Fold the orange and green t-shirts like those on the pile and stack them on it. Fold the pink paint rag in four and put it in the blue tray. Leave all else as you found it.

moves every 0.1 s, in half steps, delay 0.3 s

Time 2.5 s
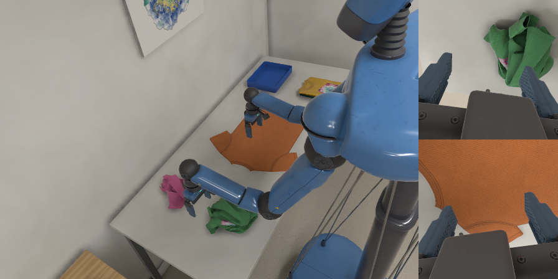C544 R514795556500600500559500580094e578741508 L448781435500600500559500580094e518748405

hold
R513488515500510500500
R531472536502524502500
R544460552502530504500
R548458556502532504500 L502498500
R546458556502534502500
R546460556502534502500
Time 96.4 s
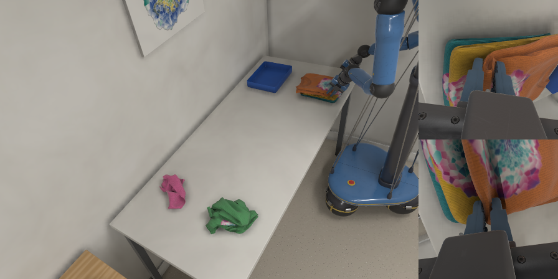C544 R655816675446584507428450548025e755735645 L635816645465586538428450548028e661742547

hold
R500500500498500498500 L500500500498498498500
R506500496493500487500 L506500494491498489500
R513498493488500477500 L515498491483498481500
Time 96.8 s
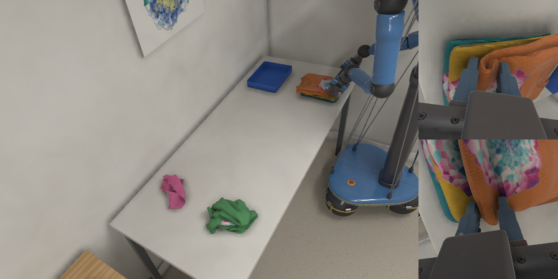C544 R655816675446584507428450548028e755735645 L635817645465586538428450548028e661742547

R515496491486500471500 L519496489480498474500
R517496489486500469500 L519496489478498472500
R523498486486500473500 L523498486482498477500
R529500482488500477500 L529498482486500479500
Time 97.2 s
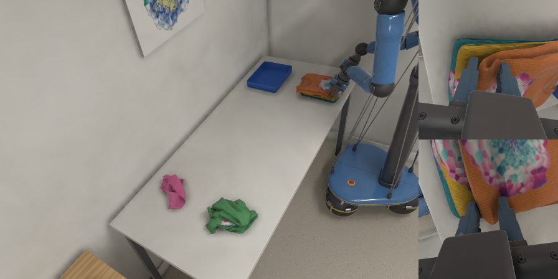C544 R657816673459591500422465551028e752737645 L638816643476593528422465551028e662743550

R530498480487500481500 L532498478487500481500
R528494480489500483500 L529496482487500483500
R519476487493500489500 L519478489493500487500
R506458496496500496500 L504456496
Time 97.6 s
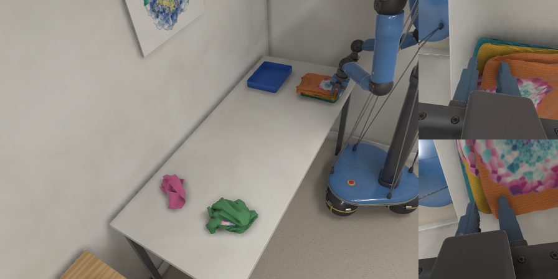C544 R663816670477597490417485554028e749738647 L643816639492598516417485554028e662743553

R500450502 L496450498498502500500
R495452508502500498500 L492452499498508502500
R492462519 L482462501498518502500
R490474529504500496500 L470474500496528504500
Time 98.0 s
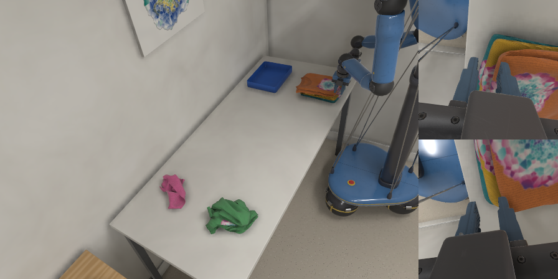C544 R665808668481597487417491554028e750738646 L645808638498599512417491555028e663743552

R487480533504500496500 L466478499496532504500
R487478535504500496500 L464478501496534504500
R487478537506500496500 L464478501496534504500
R487478535506502496500 L466478499496534506500
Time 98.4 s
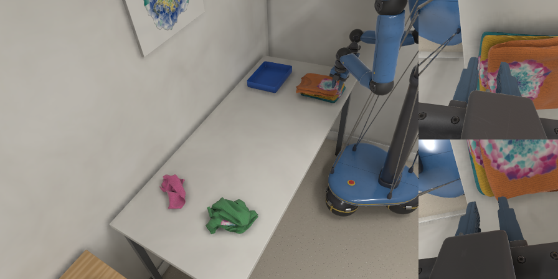C544 R663801674483598490416491554028e745739646 L640801638498599510429491570028e663744555

R489478535504502496500 L466478499496534506500
R489478535504500496500 L466478499496534504500
R487478535506500496500 L466478497494534504500
R487478535 L464478499496534506500
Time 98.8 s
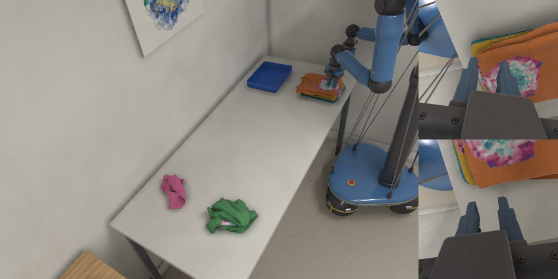C544 R661796682486599494417492555028e739741647 L632796638497600508450491586028e663744559

R487478535504500496500 L464478501496534506500
R487478535506500496500 L466478499496534504500
R489478535506500496500 L466478499496532504500
R489478535504502496500 L466480499496532504500
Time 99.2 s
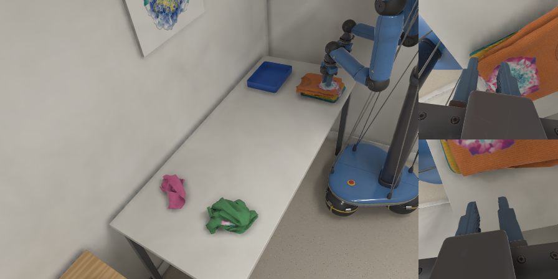C544 R658791690488599497416492554028e732743650 L624791638495600505475494597028e662744563

R487478535504502496500 L464478499496534504500
R487478535506500496500 L464478499494534506500
R489478535506500496500 L464478501496534506500
R489478533504500498500 L468480500496532504500
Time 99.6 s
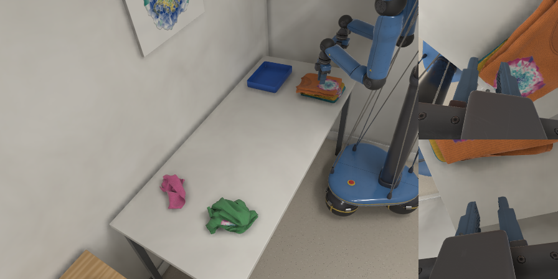C544 R655786698491600501417492555028e726744654 L616787637494600504500496600028e660745568

R492486521502500498500 L480486498498520502500
hold
hold
hold
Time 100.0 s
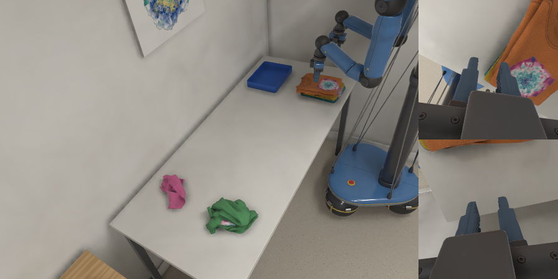C544 R653782704493600504416492554028e720745657 L610782637492600502522499598028e657745572

L500500500
hold
B500501500
B500504500
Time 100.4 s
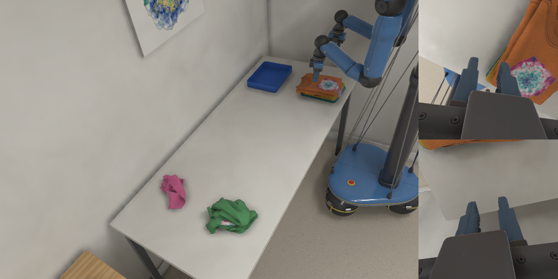C544 R653782704493600504416492554028e720745657 L610782637492600503522499598028e657745572

B500509500
B500513500
B500517500
B500520500
B500523500
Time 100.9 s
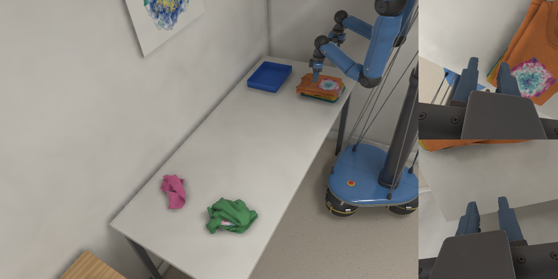C544 R652782703493600504416492554028e718745654 L609782636492600502522500598028e655745569

B500526500
B500530500
B500533500
B500536500
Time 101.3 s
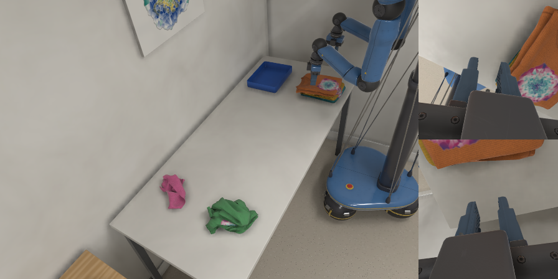C544 R647782694493600504416492554028e713745646 L603782627492600503522499598028e650745560

B500539500
B500543500
B500545499
B500547499
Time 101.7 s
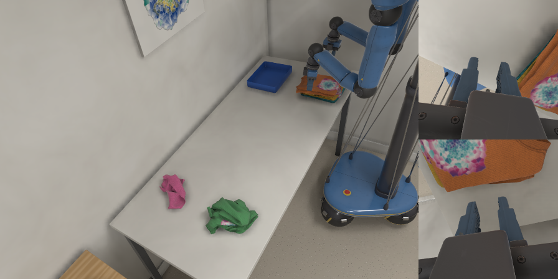C544 R639782682493600504416492554028e704745632 L595782615492600502522499598028e641745547

B500550500
B500552500
B500554500
B500556500
